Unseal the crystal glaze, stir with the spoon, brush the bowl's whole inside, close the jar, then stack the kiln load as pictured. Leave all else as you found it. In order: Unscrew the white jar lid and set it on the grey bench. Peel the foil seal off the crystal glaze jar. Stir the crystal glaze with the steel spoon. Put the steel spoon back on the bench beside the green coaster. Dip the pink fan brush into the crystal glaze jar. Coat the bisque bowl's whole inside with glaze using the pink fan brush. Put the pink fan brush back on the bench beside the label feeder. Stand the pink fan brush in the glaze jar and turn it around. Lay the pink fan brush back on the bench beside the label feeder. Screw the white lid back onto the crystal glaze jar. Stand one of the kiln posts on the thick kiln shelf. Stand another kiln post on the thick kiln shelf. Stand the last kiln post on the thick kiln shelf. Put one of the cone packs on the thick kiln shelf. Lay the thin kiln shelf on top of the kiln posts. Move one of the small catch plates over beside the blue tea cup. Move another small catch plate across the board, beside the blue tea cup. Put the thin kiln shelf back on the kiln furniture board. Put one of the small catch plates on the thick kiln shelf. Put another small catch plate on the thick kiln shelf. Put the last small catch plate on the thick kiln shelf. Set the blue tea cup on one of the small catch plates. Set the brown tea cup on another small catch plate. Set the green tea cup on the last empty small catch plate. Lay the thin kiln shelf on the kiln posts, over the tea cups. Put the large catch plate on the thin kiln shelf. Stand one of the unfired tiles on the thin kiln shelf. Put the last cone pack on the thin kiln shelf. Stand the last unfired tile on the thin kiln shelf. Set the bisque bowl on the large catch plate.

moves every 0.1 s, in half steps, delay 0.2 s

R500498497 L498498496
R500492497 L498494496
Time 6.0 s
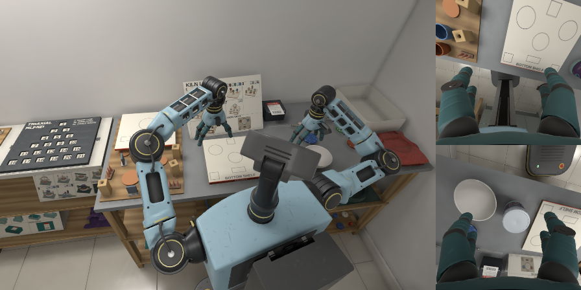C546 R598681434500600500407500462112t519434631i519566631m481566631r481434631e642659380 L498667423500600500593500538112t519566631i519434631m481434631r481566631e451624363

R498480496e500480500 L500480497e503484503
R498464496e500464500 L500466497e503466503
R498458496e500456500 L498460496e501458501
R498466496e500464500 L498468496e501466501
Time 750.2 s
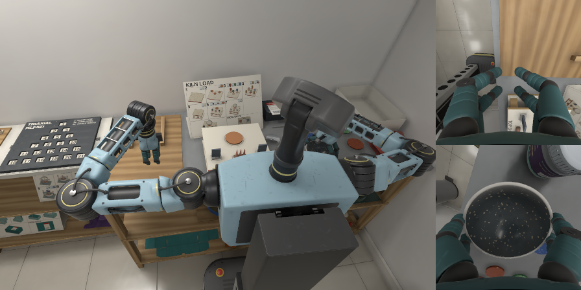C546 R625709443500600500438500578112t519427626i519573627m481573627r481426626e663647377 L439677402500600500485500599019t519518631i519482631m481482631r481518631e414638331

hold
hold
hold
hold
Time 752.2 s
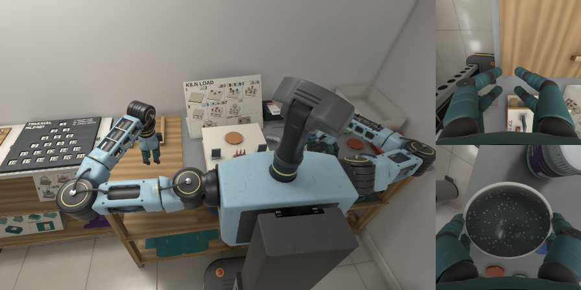C546 R625709443500600500438500578112t519426625i519573627m481573627r481426626e663647377 L439677402500600500485500599019t519518631i519482631m481482631r481518631e414638331

hold
Ri501460508m501468508r501536509
hold
hold
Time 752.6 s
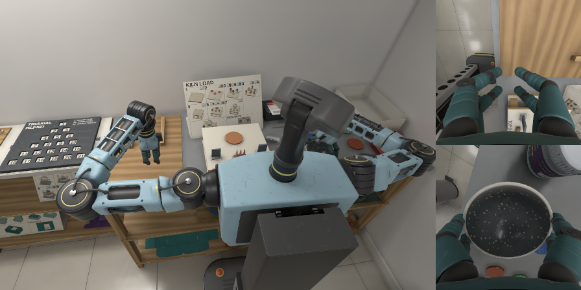C546 R625709443500600500438500578112t519426625i519573627m481573627r481426626e663647377 L439677402500600500485500599019t519518631i519482631m481482631r481518631e414638331

hold
hold
hold
hold
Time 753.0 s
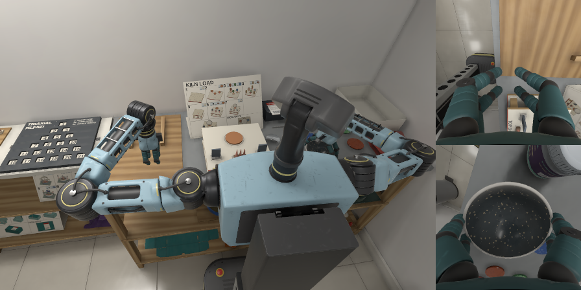C546 R625709443500600500438500578112t519426625i519573627m481573627r481426626e663647377 L439677402500600500485500599019t519518631i519482631m481482631r481518631e414638331

hold
hold
hold
hold
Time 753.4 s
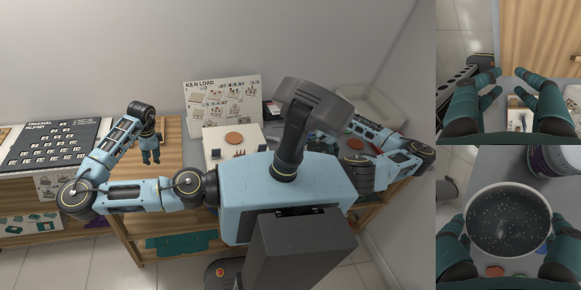C546 R625709443500600500438500578112t519426625i519573627m481573627r481426626e663647377 L439677402500600500485500599019t519518631i519482631m481482631r481518631e414638331

hold
Ri501459508m501469508r501535509
hold
R500496497
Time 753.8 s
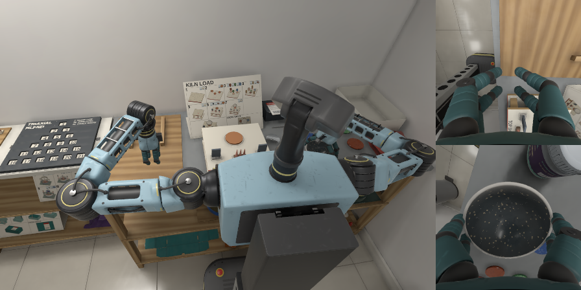C546 R625709443500600500438500578112t519426625i519573627m481573627r481426626e663647377 L439677402500600500485500599019t519518631i519482631m481482631r481518631e414638331

R500472497
R499442499
R494420500
R486412501500498500500
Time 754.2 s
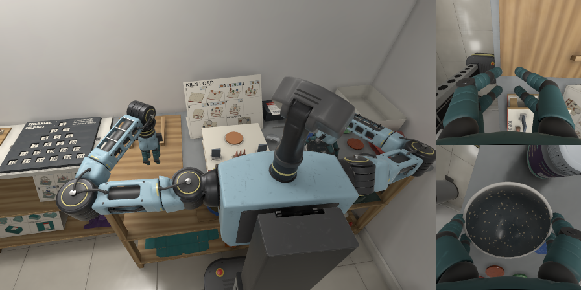C546 R625705443500600500438500578112t519426625i519573627m481573627r481426626e663646376 L440677402500600500485500599019t519518631i519482631m481482631r481518631e414638331

R470418503500494500500
R456424504500492500500
R442432507500490500500
R435440509500488500500e471500557
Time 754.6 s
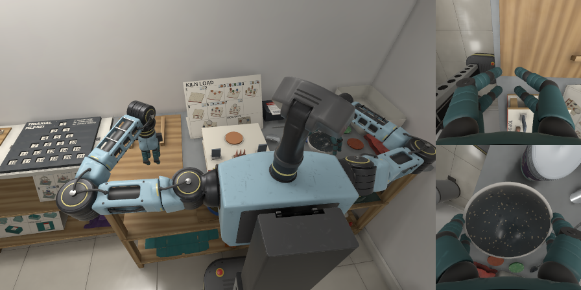C546 R621690444500600500436500576112t519426625i519573627m481573627r481426626e661645380 L440677402500600500485500599019t519518631i519482631m481482631r481518631e414638331

R427448510500486500500
R424456510500486500500
R420462509500488500500i501458508m501470508r501535509
R418466510500488500500e456490558
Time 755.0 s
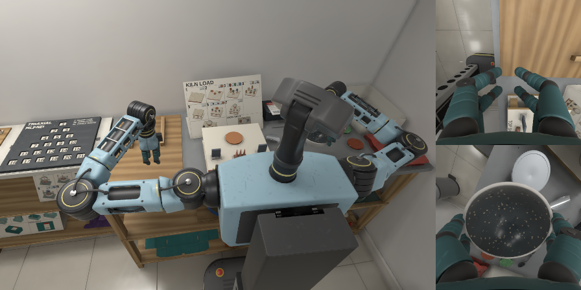C546 R610681446500600500430500572112t519426625i519573627m481573627r481426626e656645390 L439677402500600500485500599019t519518631i519482631m481482631r481518631e414639332

R416472510500488500500e456478555
R414476512501488501500e452464554
R414480512501488501500e450468549
R416480510501486501500e447474547 Le501498501
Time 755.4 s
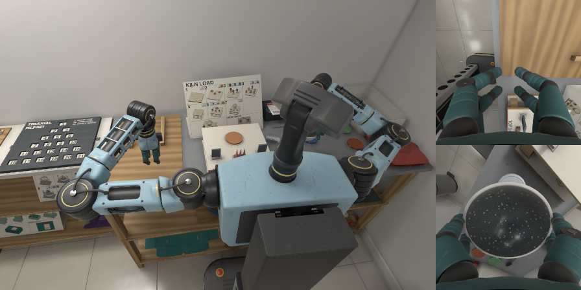C546 R595676448501600500425501566112t519426625i519573627m481573627r481426626e648642400 L439677402500600500485500599019t519518631i519482631m481482631r481518631e414639331

R416486510500486503500e445474547
R414488509500488503500e440474543 Le500504503
R414490512501488501500e437480540
R413492510501488501500e430484539
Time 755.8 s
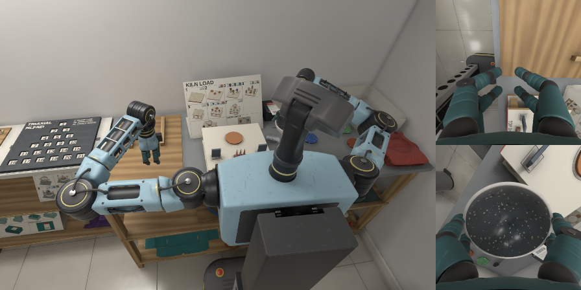C546 R579673450500600500420500560112t519426625i519573627m481573627r481426626e637637409 L439677402500600500485500599019t519518631i519482631m481482631r481518631e414639331

R413496510501486501500
R413498510501486501500
R414500512501488501500
R414504512501488501500
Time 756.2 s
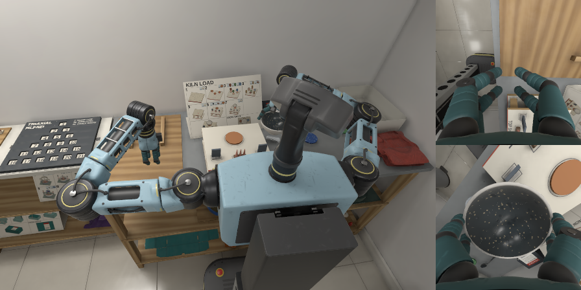C546 R563672453501600499415501553112t519426625i519573627m481573627r481426626e624635416 L439677402500600500485500599019t519518631i519482631m481482631r481518631e414639331

R416508510501488501500t499520507i501457508m501471508r501534509
R416512510501486501500
R417516512501488501500
R418520510501488501500
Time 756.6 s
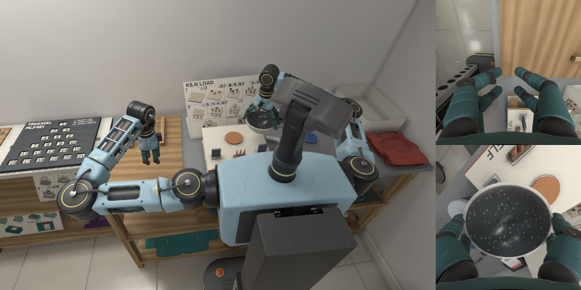C546 R545673456501600499411501546112t518426625i519573627m481573627r481426626e610635419 L439677402500600500485500599019t519518631i519482631m481482631r481518631e414639331

R421528510501488501500
R424534510501488501500
R437546508501490501500
R452556505e449516494
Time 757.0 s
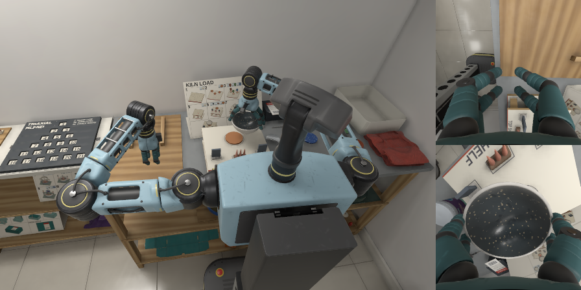C546 R531677458501600499408501540112t518426625i519573627m481573627r481426626e594636420 L439677402500600500485500599019t519518631i519482631m481482631r481518631e414639331

R472556502
R489546501
R500528500
hold
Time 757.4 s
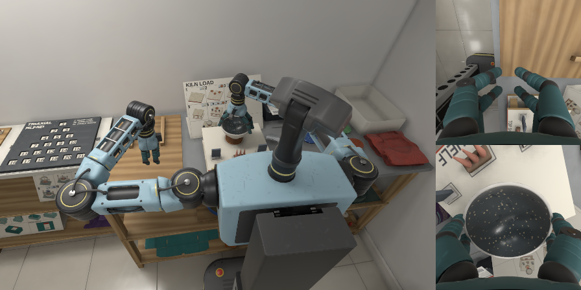C546 R522687459501600499407501536112t518426625i519573627m481573627r481426626e587639419 L439677402500600500485500599019t519518631i519482631m481482631r481518631e414639331

hold
hold
R504504498t500518506i501460508m501474507r501530508
Rt500508503i500483506m500489504r500513505
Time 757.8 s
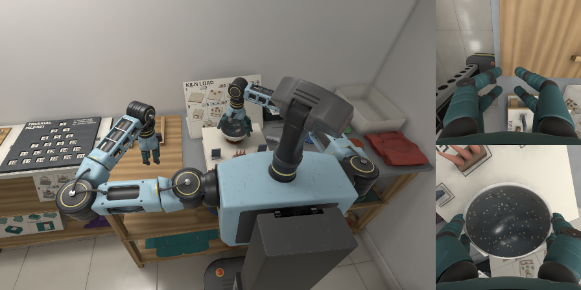C546 R522689459500600500407500536112t518426625i519573627m481573626r481426626e588640419 L439677401500600500485500599019t519518631i519482631m481482631r481518631e414639331

Rt500499500i500501500m500501500r500499500
Rt500497498i500503498m500503498r500498498
Rt500496498i500504497m500504497r500496497
Rt500487493i500514491m500513492r500487492
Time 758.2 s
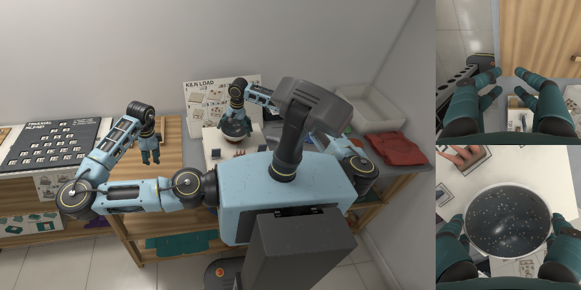C546 R522689459500600500407500536112t519424624i519575626m481575625r481423625e588640419 L439677402500600500485500599019t519518631i519482631m481482631r481518631e414639331

Rt500486492i500515490m500514491r500486491
Rt500492495i500511493m500511494r500491494
R503498497i500504497m500505497
R503490497m500501499
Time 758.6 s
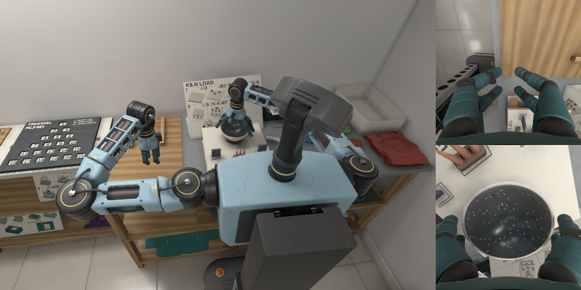C546 R522690459500600500407500536112t519411618i519587618m481586619r481412618e588640419 L439677402500600500485500599019t519518631i519482631m481482631r481518631e414639331

R503476497
R501458499r500499499
R501442499t500499499
R503450497
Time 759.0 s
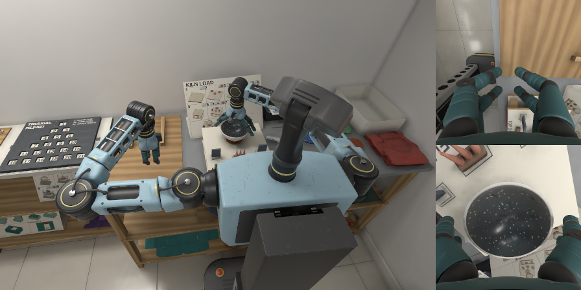C546 R523687459501600500407501537112t519412618i519588618m481588618r481412618e588638419 L439677402500600500485500599019t519518631i519482631m481482631r481518631e414639331

hold
hold
hold
hold
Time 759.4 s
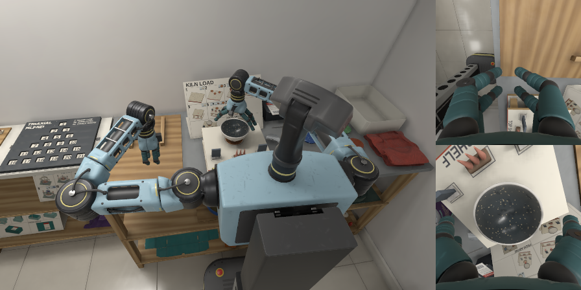C546 R522680459500600500407500536112t519413618i519588618m481587618r481413618e587636419 L439677402500600500485500599019t519518631i519482631m481482631r481518631e414639331

hold
hold
R504498498
hold
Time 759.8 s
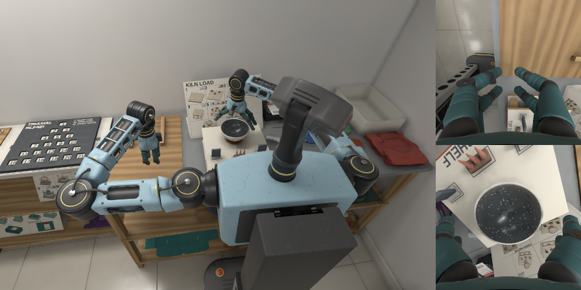C546 R522680459500600500407501537112t519413618i519588618m481587618r481413618e587636419 L439677402500600500485500599019t519518631i519482631m481482631r481518631e414639331

hold
hold
hold
hold
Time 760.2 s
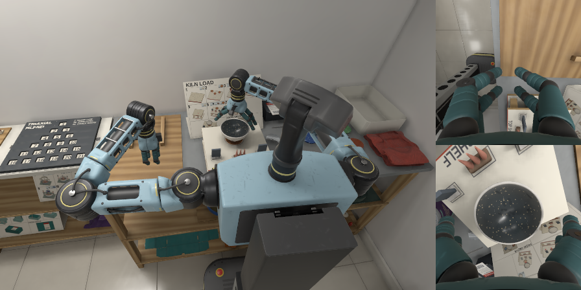C546 R523680459500600500407501537112t519413618i519588618m481587618r481413618e587636419 L439677402500600500485500599019t519518631i519482631m481482631r481518631e414639331

hold
hold
hold
hold
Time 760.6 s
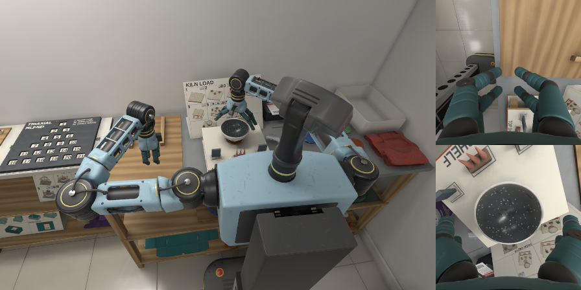C546 R523680459500600500407501537112t519413618i519588618m481587618r481413618e587636419 L439677402500600500485500599019t519518631i519482631m481482631r481518631e414639331

hold
hold
hold
hold
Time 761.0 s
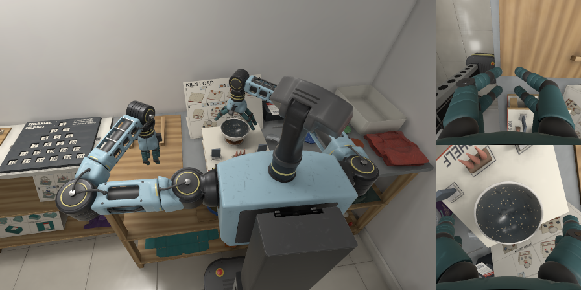C546 R523680459500600500407501537112t519413618i519588618m481587618r481413618e587636419 L439677402500600500485500599019t519518631i519482631m481482631r481518631e414639331

hold
hold
hold
hold
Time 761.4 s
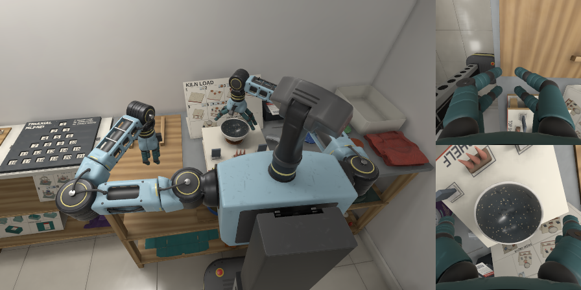C546 R523680459500600500407501537112t519413618i519588618m481587618r481413618e587636419 L439677402500600500485500599019t519518631i519482631m481482631r481518631e414639331

hold
hold
hold
hold
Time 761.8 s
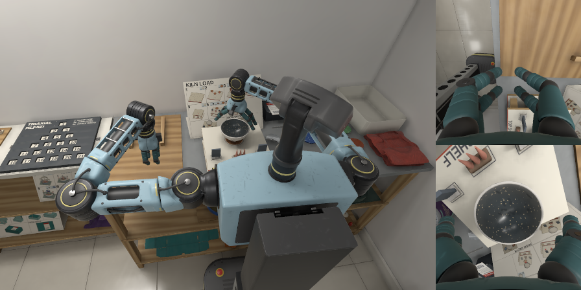C546 R523680459500600500407501537112t519413618i519588618m481587618r481413618e587636419 L439677402500600500485500599019t519518631i519482631m481482631r481518631e414639331

hold
hold
hold
hold
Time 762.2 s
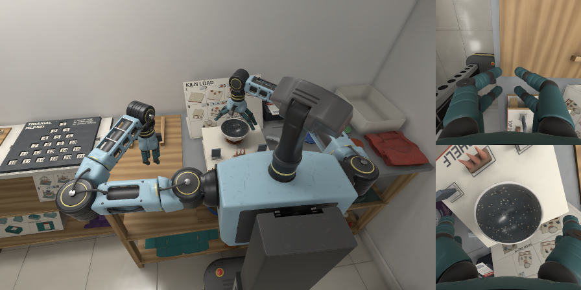C546 R523680459500600500407501537112t519413618i519588618m481587618r481413618e587636419 L439677402500600500485500599019t519518631i519482631m481482631r481518631e414639331

hold
hold
hold
hold
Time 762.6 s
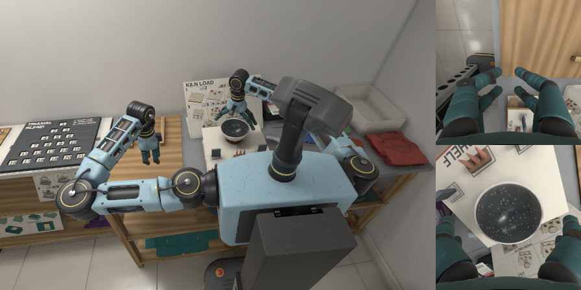C546 R523680459500600500407501537112t519413618i519588618m481587618r481413618e587636419 L439677402500600500485500599019t519518631i519482631m481482631r481518631e414639331

hold
hold
hold
hold
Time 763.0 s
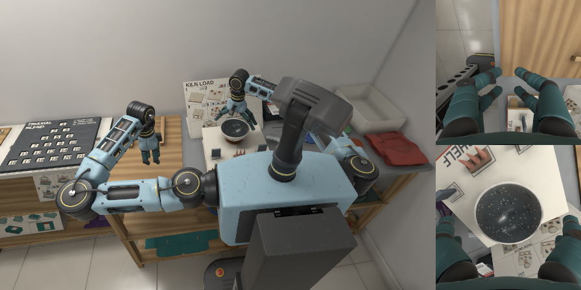C546 R523680459500600500407501537112t519413618i519588618m481587618r481413618e587636419 L439677402500600500485500599019t519518631i519482631m481482631r481518631e414639331

hold
hold
hold
hold
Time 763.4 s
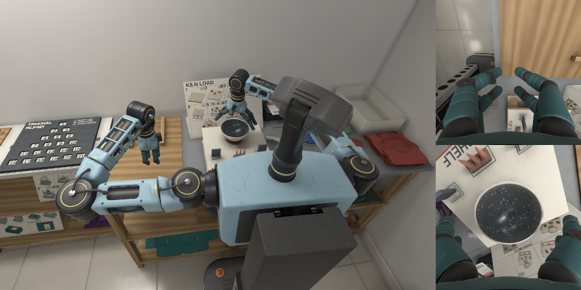C546 R523680459500600500407501537112t519413618i519588618m481587618r481413618e587636419 L439677402500600500485500599019t519518631i519482631m481482631r481518631e414639331

hold
hold
hold
hold
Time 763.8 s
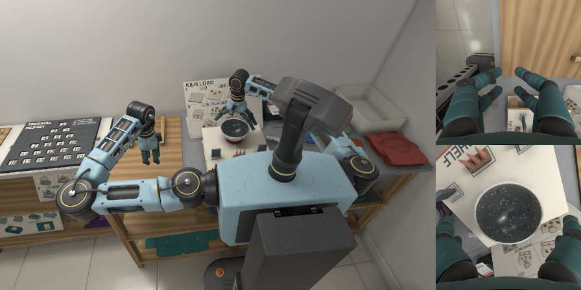C546 R523680459500600500407501537112t519413618i519588618m481587618r481413618e587636419 L439677402500600500485500599019t519518631i519482631m481482631r481518631e414639331

hold
hold
hold
hold
